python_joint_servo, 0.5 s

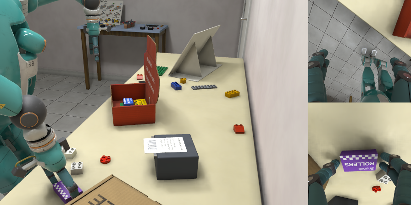R joints 31 106 -63 114 95 -31 -108, 319 -469 19, 20 14 -97, -58 81 0, 86, tips 0 -52 146, 12 51 146, -12 51 147. L joints 85 85 -72 131 -85 81 -15, 351 258 176, 0 -1 -100, 17 -99 1, 126, tips 0 75 145, 12 -74 147, -12 -74 147. Torso joints 472. Base. Camera 464 -1050 498, 11 91 -40, 99 -12 1
right.servo_j([0.546, 1.852, -1.093, 1.995, 1.654, -0.546, -1.885])
right.gripper.move(0.086)
right.move_thumb(0.000, -0.052, 0.146)
right.move_index(0.012, 0.051, 0.146)
right.move_middle(-0.012, 0.051, 0.147)
left.servo_j([1.482, 1.484, -1.258, 2.282, -1.484, 1.409, -0.266])
left.gripper.move(0.126)
left.move_thumb(0.000, 0.075, 0.145)
left.move_index(0.012, -0.074, 0.147)
left.move_middle(-0.012, -0.074, 0.147)
torso.move(0.472)
base.move(0.000, 0.000, 0.000)

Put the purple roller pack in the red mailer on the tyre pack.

right.servo_j([0.545, 1.852, -1.094, 1.997, 1.641, -0.541, -1.874])
right.gripper.move(0.075)
right.move_thumb(0.000, -0.050, 0.146)
right.move_index(0.012, 0.044, 0.147)
right.move_middle(-0.012, 0.040, 0.147)
left.servo_j([1.484, 1.483, -1.257, 2.282, -1.483, 1.410, -0.265])
left.move_index(0.012, -0.073, 0.147)
